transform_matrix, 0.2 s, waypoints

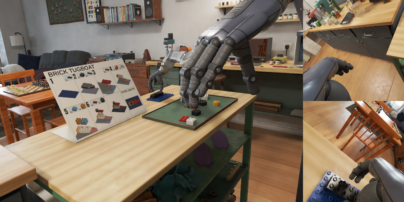R 363 -722 47, 0 0 -100, 62 -79 0, 45, tips 15 17 124, 24 76 125, 6 77 125, -10 40 65, -22 39 60. L 535 284 296, 0 0 -100, -100 0 0, 96, tips 15 12 123, 21 -106 124, 4 -106 125, -13 -107 122, -28 -104 102. Base. Camera 731 606 396, -23 -93 -29, -96 26 -6
right matrix: 0.786 0.619 -0.002 0.363 0.619 -0.786 -0.004 -0.722 -0.004 0.002 -1.000 0.047; gripper: 0.045; thumb: 0.015 0.017 0.124; index: 0.024 0.076 0.125; middle: 0.006 0.077 0.125; ring: -0.010 0.040 0.065; little: -0.022 0.039 0.060
left matrix: 0.000 -1.000 -0.002 0.535 -1.000 0.000 0.000 0.284 0.000 0.002 -1.000 0.296; gripper: 0.096; thumb: 0.015 0.012 0.123; index: 0.021 -0.106 0.124; middle: 0.004 -0.106 0.125; ring: -0.013 -0.107 0.122; little: -0.028 -0.104 0.102
base: 0.000 0.000 0.000

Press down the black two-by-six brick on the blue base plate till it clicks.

right matrix: 0.785 0.619 -0.002 0.363 0.619 -0.785 -0.003 -0.721 -0.004 0.001 -1.000 0.056; thumb: 0.015 0.016 0.124; middle: 0.006 0.076 0.125; little: -0.021 0.039 0.060
left matrix: 0.000 -1.000 -0.001 0.535 -1.000 0.000 -0.001 0.284 0.001 0.001 -1.000 0.296
base: 0.000 0.000 0.001
